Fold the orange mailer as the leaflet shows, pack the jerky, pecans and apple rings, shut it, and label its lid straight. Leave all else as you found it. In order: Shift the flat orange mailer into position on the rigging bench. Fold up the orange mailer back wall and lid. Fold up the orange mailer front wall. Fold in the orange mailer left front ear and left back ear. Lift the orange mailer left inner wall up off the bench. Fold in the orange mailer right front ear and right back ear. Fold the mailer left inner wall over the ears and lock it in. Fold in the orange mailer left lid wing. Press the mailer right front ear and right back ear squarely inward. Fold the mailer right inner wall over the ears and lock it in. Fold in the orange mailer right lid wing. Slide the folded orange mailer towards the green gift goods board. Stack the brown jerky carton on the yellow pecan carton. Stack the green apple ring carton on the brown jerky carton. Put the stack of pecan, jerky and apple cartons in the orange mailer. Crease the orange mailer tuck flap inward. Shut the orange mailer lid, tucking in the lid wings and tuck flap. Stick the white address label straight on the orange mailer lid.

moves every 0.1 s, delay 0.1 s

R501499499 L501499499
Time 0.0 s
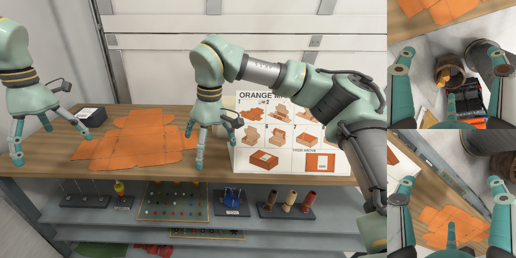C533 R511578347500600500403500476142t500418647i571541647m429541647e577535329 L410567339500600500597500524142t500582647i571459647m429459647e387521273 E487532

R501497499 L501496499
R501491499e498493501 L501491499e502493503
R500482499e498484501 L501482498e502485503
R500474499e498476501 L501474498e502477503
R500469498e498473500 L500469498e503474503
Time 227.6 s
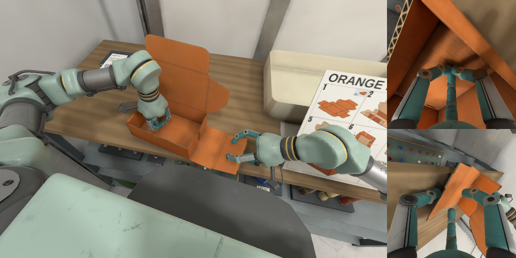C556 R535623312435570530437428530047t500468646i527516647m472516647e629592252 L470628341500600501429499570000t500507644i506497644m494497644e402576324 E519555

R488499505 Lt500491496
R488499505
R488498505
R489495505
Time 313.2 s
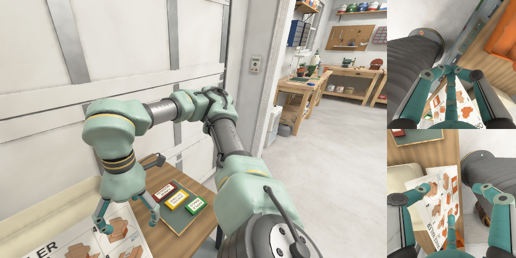C528 R465593317500600501520501402091t500446647i546527647m454527646e516542366 L405606189500600500407500463000t500507647i507496647m494496648e404567122 E439527

Lt500497498
Lt500497497
hold
hold
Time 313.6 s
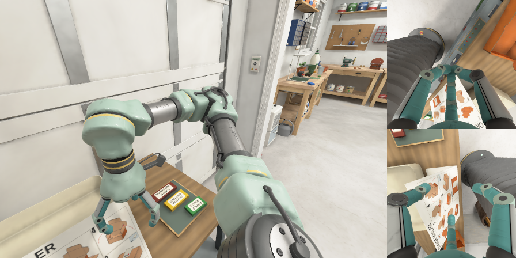C528 R465593317500600501520501402091t500446647i546527647m454527646e516541365 L405606189500600500407500463000t500507647i507496647m494496647e404567122 E439527

hold
Li495503497 E501509
E506532
E512560
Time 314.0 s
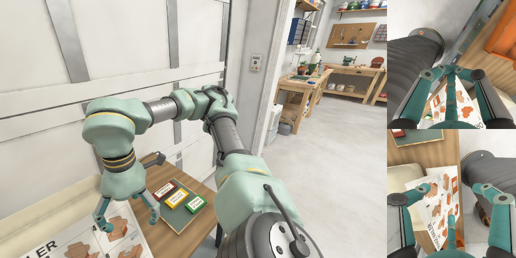C529 R465593317500600501520501402091t500446647i546527647m454527646e516541365 L405605189500600500407500463000t500507646i507496647m494496647e404567122 E439528

E516579
Li495503497 E515576
E510552
hold
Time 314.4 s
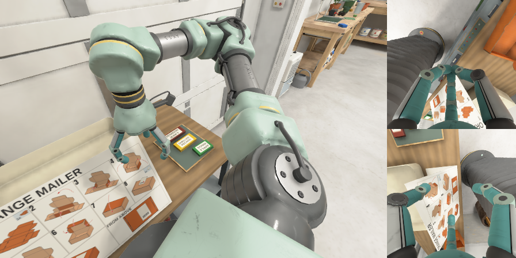C546 R471586322500600501514501401091t500446647i546527647m454527646e525534366 L402599198500600500405500469000t500507646i507496647m494496647e397560131 E443545

hold
Lm504502497
hold
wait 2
R510507517500495500500t500497500i503502500m497502500
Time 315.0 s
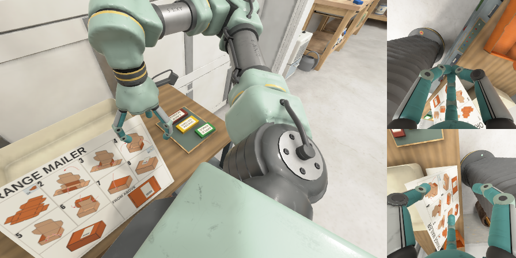C550 R472585323500600501512501401091t500446647i546527647m454527646e527533367 L402598200500600500404500471000t500507646i507496647m494496647e396559133 E443549

R519516534500490500500
R527522546500487500500t500497500
R528523547500486500500
R527522547500486500500i501500500
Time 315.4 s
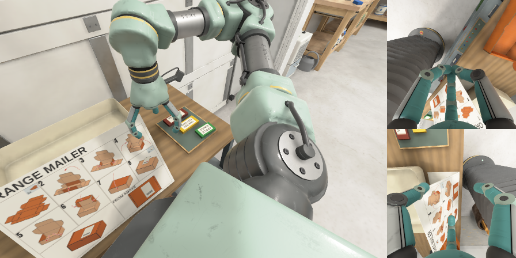C550 R479591335500600500524500403097t500443647i549529647m451528647e544540367 L402598200500600500404500471000t500507646i507496647m494496646e396559133 E443549

R525522546500486500500
R522523545501486500500
R518524544501487500500
R513525544501488500500 Lm505502498
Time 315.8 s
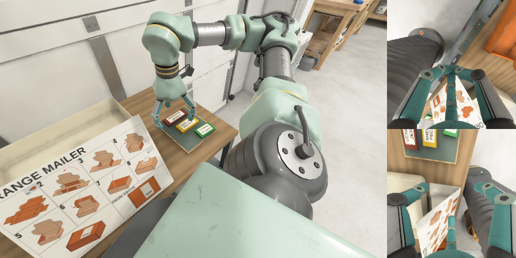C550 R486599351500600499539500408097t500443647i549528647m451528647e555545364 L402597200500600500404500471000t500507646i507496647m494496646e395559133 E443549

R508527544501489500500
R503529543501490500500
R498530542500491500500
R494530541500492500500
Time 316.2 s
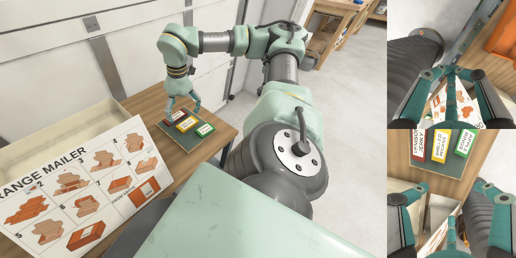C550 R490609367500600500552500415097t500443647i549528647m451528647e560549363 L402597200500600500404500471000t500507646i507496647m494496647e395559133 E443549

R492530540501493500500
R491530541501494501500e478502506
R491531541501494501500
R492531541501493501500
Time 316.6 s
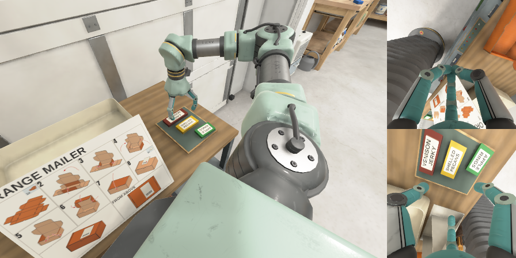C550 R487621383500600499560499420097t500443647i549528647m451528647e554551365 L402597200500600500404500471000t500507646i507496647m494496647e395559133 E443549

R492531540501493500500
R492531541501493500500
R492529539501494500500
R495519526501496501500
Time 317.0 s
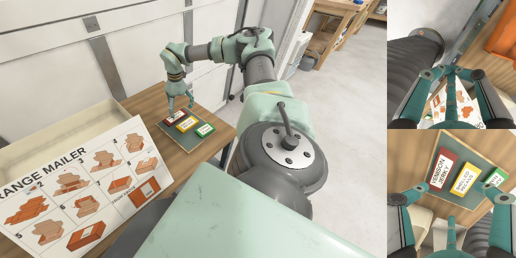C550 R483634399500600499567499426097t500443647i549528647m451528647e543554367 L402598200500600500404500471000t500507646i507496647m494496647e395559133 E443549

R498507510501498501500
R500499501
hold
hold
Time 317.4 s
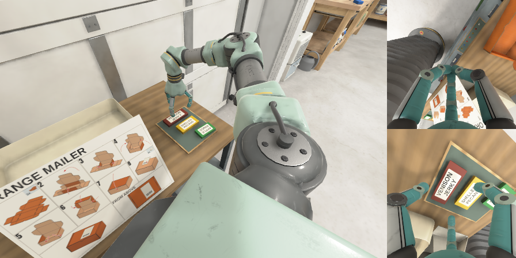C550 R482639406500600500570500429097t500443647i549528647m451528647e537556368 L402598200500600500404500471000t500507646i507496647m494496647e396559133 E443549

hold
hold
hold
R500498498
